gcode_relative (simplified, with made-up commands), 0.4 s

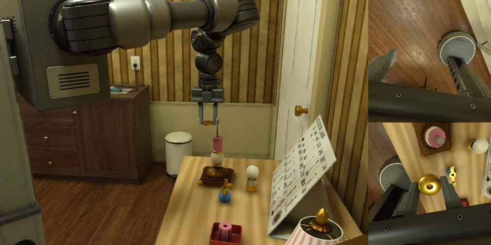R 525 -87 1023, 0 -1 -100, 65 -76 0, 37. L 332 477 1273, 0 0 -100, 0 -100 0, 110. Base. Camera -174 -912 1364, 56 77 -31, 81 -59 -1

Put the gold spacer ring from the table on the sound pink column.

T1 G91 G1 X50.3 Y13.9 Z15.2 A0.0 B0.0 C0.0 S33.5
